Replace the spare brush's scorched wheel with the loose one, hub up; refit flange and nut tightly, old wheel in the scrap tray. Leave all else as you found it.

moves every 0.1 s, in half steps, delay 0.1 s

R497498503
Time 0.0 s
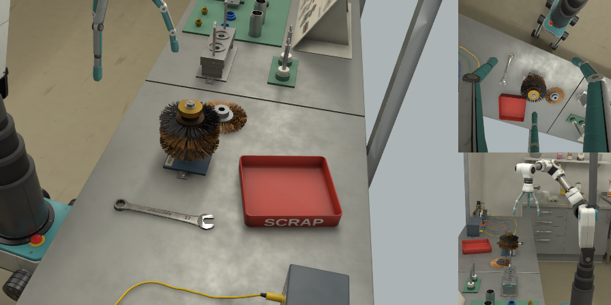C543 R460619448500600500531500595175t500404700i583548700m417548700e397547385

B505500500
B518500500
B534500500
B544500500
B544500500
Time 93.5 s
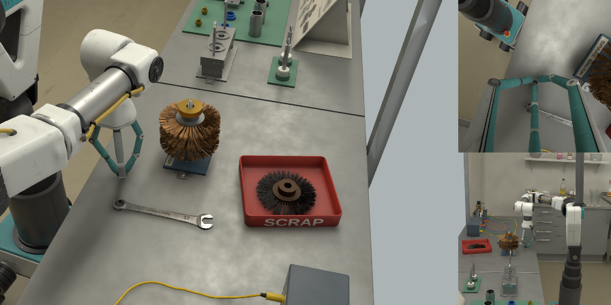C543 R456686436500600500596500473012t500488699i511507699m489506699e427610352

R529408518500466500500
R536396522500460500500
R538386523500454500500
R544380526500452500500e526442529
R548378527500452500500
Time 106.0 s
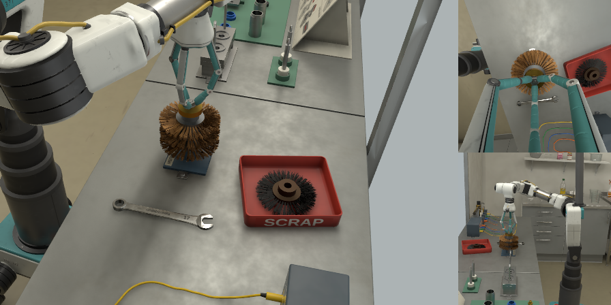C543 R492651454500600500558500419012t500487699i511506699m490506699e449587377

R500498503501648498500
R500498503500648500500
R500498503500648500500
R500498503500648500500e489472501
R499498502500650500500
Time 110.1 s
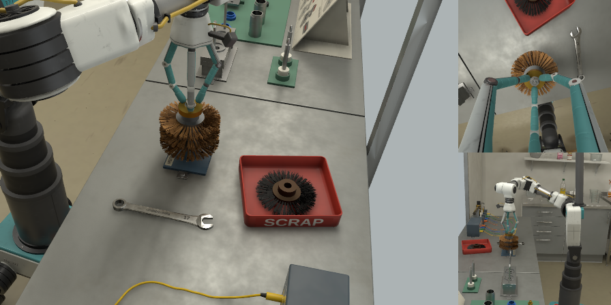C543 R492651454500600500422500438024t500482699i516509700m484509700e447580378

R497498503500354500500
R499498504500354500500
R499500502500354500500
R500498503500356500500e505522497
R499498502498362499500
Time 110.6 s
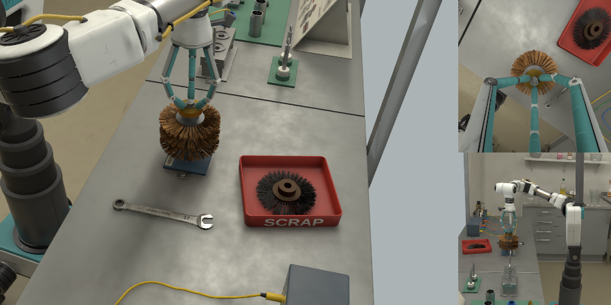C543 R492651454500600500512500401024t500482699i516509700m484509700e448586377

R499498502498400499500
R497498503500442500500
hold
hold
hold
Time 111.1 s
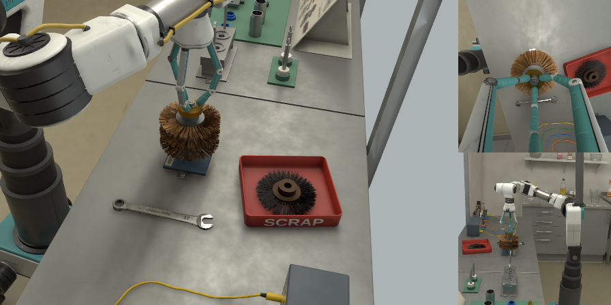C543 R492651454500600500569500427024t500482699i516509700m484509700e449588377

hold
hold
Rt500504501i495497500m505497500
hold
Rt500505500i495497500m505497500
Rt500502499i499499499m501499499
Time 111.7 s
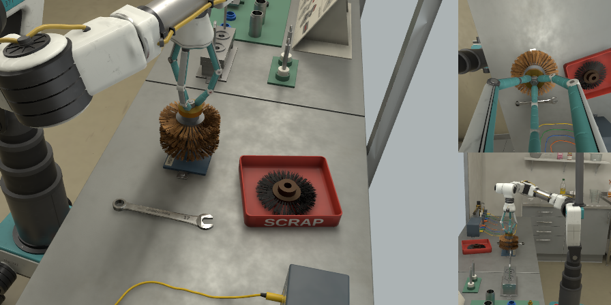C543 R492651454500600500569500428015t500486700i512507700m488507700e449588377

Rt500506498i493496497m506497497
Rt500509497i489493496m511494496
R499498504498522499500t500510497i488493496m511494496
R499498504498564499500t500511496i487493495m512493496
R499498504500600500500i486492494m513493495
R500498503500624500500i486493494m513492495
R500498503500632500500e491478498
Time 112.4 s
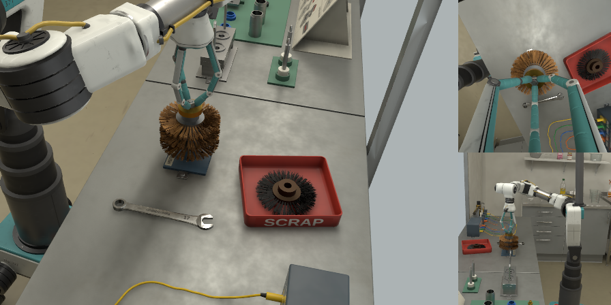C543 R492651454500600500547500412012t500487699i511506699m490507699e449587377

R500498503500636500500
R500498503500638500500
R499498502500638500500
R499498502500638500500e488476498
R499498502500638500500
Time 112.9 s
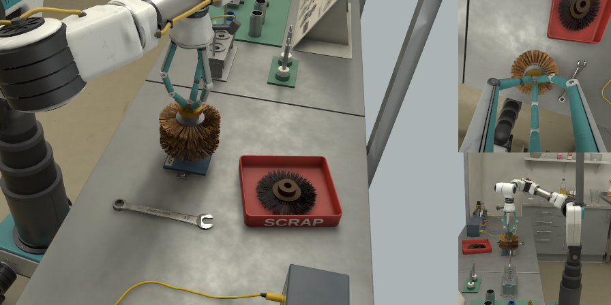C543 R492651454499600500449500414012t500487699i511506699m489507699e447582377

R500498503500638500500
R500498503498638499500
R499498502498636499500e489470504
R499498502498636499500
R499498502500638500500m512490495
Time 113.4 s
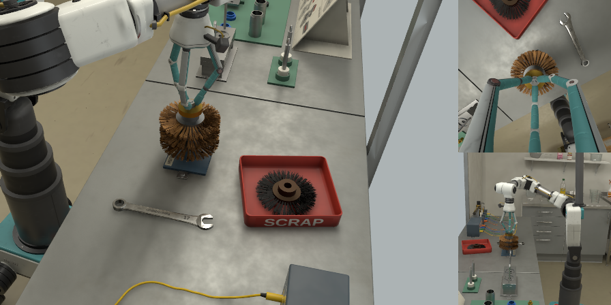C543 R492651454500600500402500482012t500488699i511506699m490507699e446577378

R499498502500638500500
R499498502500638500500e488468508
R499498502500638500500
R499498502500638500500
R499498502500638500500
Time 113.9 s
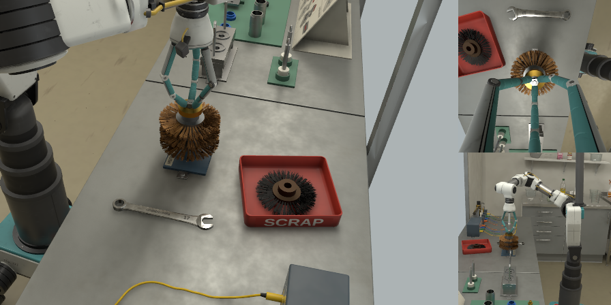C543 R492651454500600500429500570012t500488699i511506699m489507699e443571380

R499498502500638500500
R499498502500636500500e484462513
R499498502500614500500
R499498502500574500500
hold
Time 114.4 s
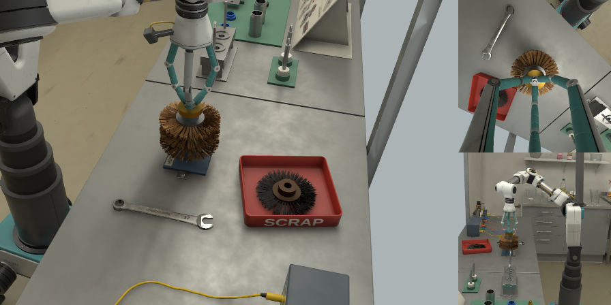C543 R492651454500600501513499599012t500488699i511506699m489507699e441563382

hold
hold
hold
Rt500507498i489495496m509493496
R499498502497494500500t500502499i496498499m503498499
R500498503497484500500t500499500i501500500m499500500
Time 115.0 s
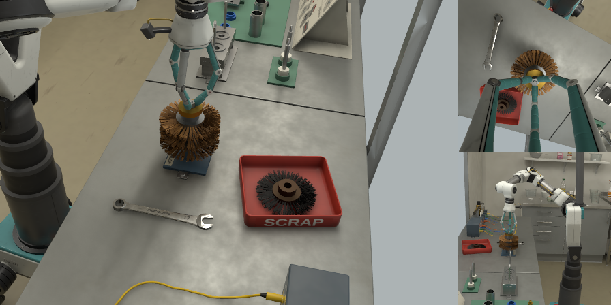C543 R492651454500600501529499596012t500487699i511506699m489507699e440562382

R500498503500466500500t500499500i501500500m499500500
R499498502500430500500t500498500i501500500m498501500
R499498502500396500500t500498500i502501500
R497498503500372500500t500497500i503501500m497502500
R499500504500360500500i502501499
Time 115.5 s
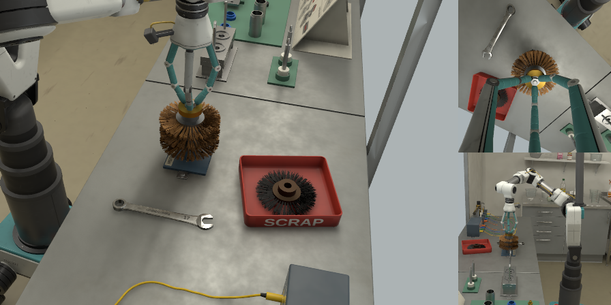C543 R492651453500600500496500600018t500485699i514508700m487508699e441565381

R497500503498356499500e513540485
R499498502498354499500t500499500i501501500
R497498503498354499500m499500500
R499498504500354500500t500499500e512534492
R499498504500354500500
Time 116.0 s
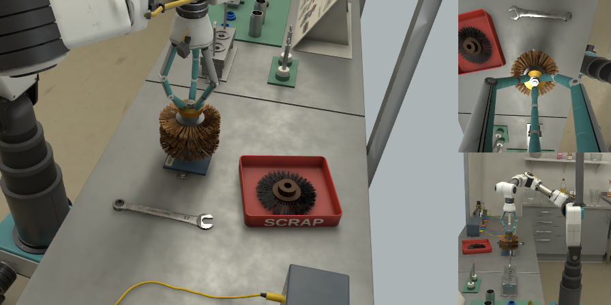C543 R492651454500600500415500552024t500482699i516509699m485509699e444573379

R499498502500354500500
R499498502498354499500
R499498502498356499500
R497498503498356499500e508530494
R499498504500354500500
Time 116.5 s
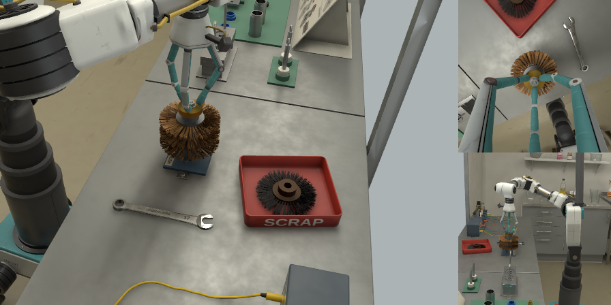C543 R492651453500600500411500455024t500481699i516510699m484509699e446579377

R497498503500354500500
R500498503500354500500e505524494
R499498502500354500500
R497498503500354500500
R497498503500354500500
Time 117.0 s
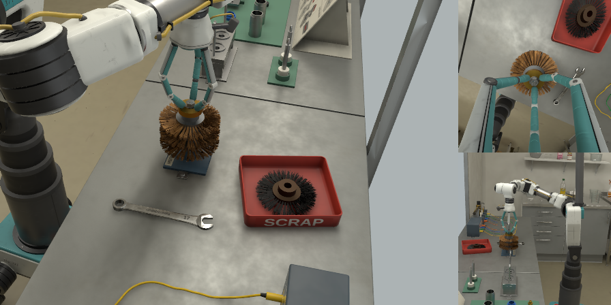C543 R492651454500600500500500400024t500481699i516510699m484509699e448585377

R500500503498362499500
R500498503498400499500
R497498503500442500500
hold
R499498502500492500500
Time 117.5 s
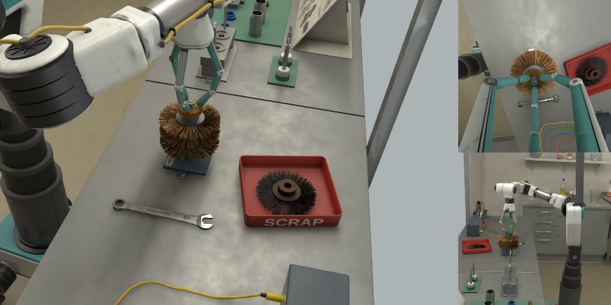C543 R492651454500600500567500426024t500481699i516510699m484509699e449589377

hold
R499498504
Rt500504500i496498500m504498500
hold
Rt500504500i496498500m504498500
Rt500504500i496498500m504498500
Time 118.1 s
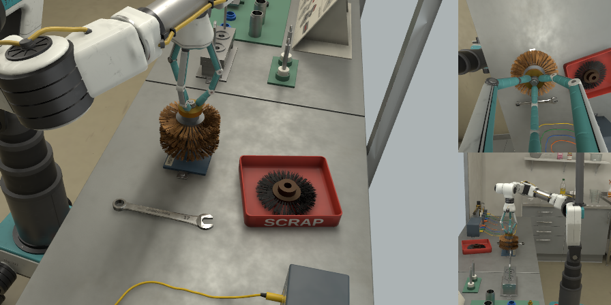C543 R492651454500600500569500427018t500485699i513508699m487508699e449589377

Rt500499500i496497500m504498500
Rt500501500i500499500m501499500
Rt500505499i495497498m506496498
Rt500510497i489494495m511494495
Rt500511496i486492494m515492494
Rm514492494
R499498502500522500500
R499498502500562500500e496486499
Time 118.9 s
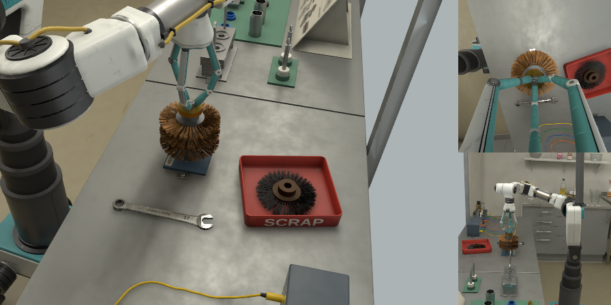C543 R492651454500600500568500427012t500487699i511506699m489506699e449589377

R499498502500600500500m513492495
R499498502500624500500
R500498503500632500500
R500498503500636500500
R500498503500636500500e490474500
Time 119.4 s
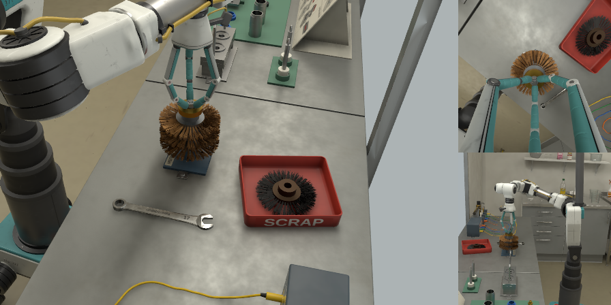C543 R492651454500600500504500400012t500487699i511506699m490507699e448586377

R500498503500636500500
R500498503500636500500
R499500502500638500500
R500498503500638500500
R499498502500638500500
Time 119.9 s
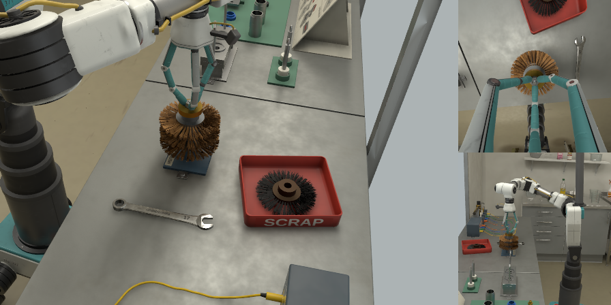C543 R492651454500600500421500439012t500487699i511506699m490507699e447581377

R500498503500636500500i486494495m513491495e487472500
R500498503500636500500
R499498502500636500500
R499498502498636499500
R499500502500636500500
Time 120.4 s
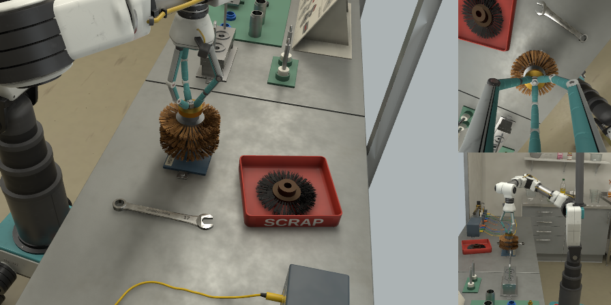C543 R492651454500600501407500537012t500488699i510507699m489507699e445574378

R500500503500638500500e488468508
R499498502500614500500
R500498503500574500500
hold
R500498503500514500500
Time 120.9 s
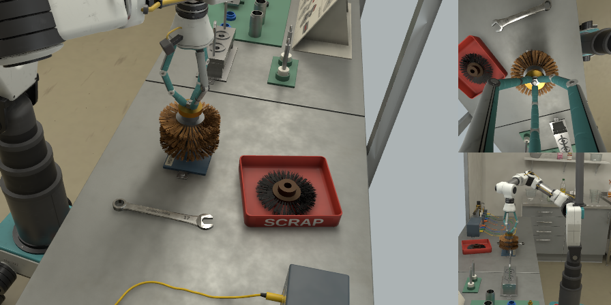C543 R492651454500600501450500587012t500488699i511507699m490507699e443569380

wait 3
Rt500507498i490495497m509493496
Rt500502499i496498499m503498499
Rt500499500i501500500m499500500
Rt500499500i501501500m499501500
Rt500498500i501501500m498501500
Rt500498500i501501500m498501500
Rt500494500i505502500m494503500
